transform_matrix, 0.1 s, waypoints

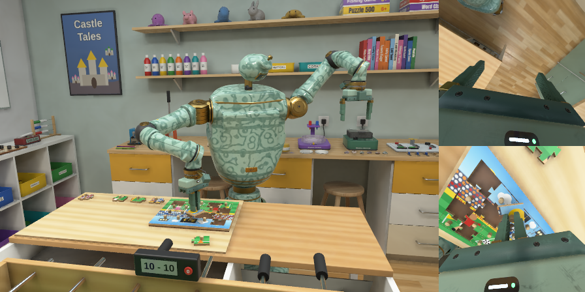R 514 -310 74, 1 1 -100, 65 -76 0, 11. L 354 415 359, 0 0 -100, 0 100 0, 110. Base. Camera 1667 -394 555, -97 15 -21, 16 99 -2
right matrix: 0.759 0.651 0.005 0.514 0.650 -0.759 0.010 -0.310 0.010 -0.004 -1.000 0.074; gripper: 0.011
left matrix: -1.000 0.000 -0.001 0.354 0.000 1.000 0.001 0.415 0.001 0.001 -1.000 0.359; gripper: 0.110
base: 0.000 0.000 0.000

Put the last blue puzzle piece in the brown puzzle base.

right matrix: 0.459 0.888 0.000 0.535 0.888 -0.459 0.015 -0.250 0.013 -0.007 -1.000 0.074; gripper: 0.000
left matrix: -1.000 0.000 0.001 0.354 0.000 1.000 0.001 0.415 -0.001 0.001 -1.000 0.359
